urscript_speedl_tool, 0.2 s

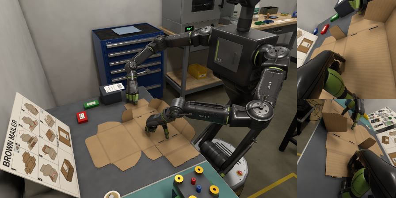R -97 689 985, 0 99 -11, 10 -11 -99, 25, tips 16 19 106, 17 74 107, 6 43 74, -10 40 66, -21 39 59. L 17 674 703, -2 100 0, 88 2 -47, 70, tips 15 13 122, 15 -101 125, 6 -43 74, -10 -40 66, -21 -39 60. Base. Camera 687, -2 56 83, 100 3 0

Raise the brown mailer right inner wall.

speedl(in_tool([0.005, 0.007, 0.001, 0.00, 0.00, 0.00]), a=5) # right
rq_move(190) # right
set_thumb([0.000, 0.000, 0.000]) # right
set_index([0.000, 0.000, 0.000]) # right
set_middle([0.000, 0.000, 0.000]) # right
set_ring([0.000, 0.000, 0.000]) # right
set_little([0.000, 0.000, 0.000]) # right
speedl(in_tool([0.000, 0.000, 0.000, 0.00, 0.00, 0.00]), a=5) # left
rq_move(109) # left
set_thumb([0.000, 0.000, 0.000]) # left
set_index([0.000, 0.000, 0.000]) # left
set_middle([0.000, 0.000, 0.000]) # left
set_ring([0.000, 0.000, 0.000]) # left
set_little([0.000, 0.000, 0.000]) # left
set_base([0.000, 0.000, 0.00])
